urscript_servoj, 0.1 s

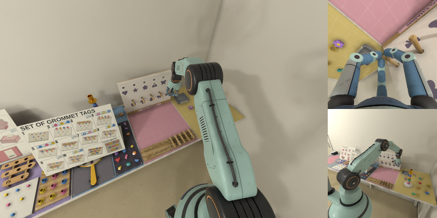R joints 17 53 62 7 48 -38, 676 -186 948, 23 0 -97, 93 30 22, 8, tips 0 -9 144, 13 4 145, -12 4 146. Torso joints 310. Base. Head -25 47. Camera 41 176 1562, 62 -29 -73, -42 -91 0
servoj([0.2902, 0.9169, 1.0734, 0.1279, 0.8420, -0.6686])
rq_move(241)
set_thumb([0.000, -0.009, 0.144])
set_index([0.013, 0.004, 0.145])
set_middle([-0.012, 0.004, 0.146])
set_torso([0.310])
set_base([0.000, 0.000, 0.0000])
set_head([-0.4359, 0.8206])

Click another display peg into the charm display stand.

servoj([0.2861, 0.9494, 1.0075, 0.1228, 0.8746, -0.6585])
rq_move(255)
set_thumb([0.000, -0.001, 0.140])
set_index([-0.006, -0.001, 0.135])
set_middle([0.007, -0.002, 0.135])
set_base([0.000, 0.000, 0.0001])
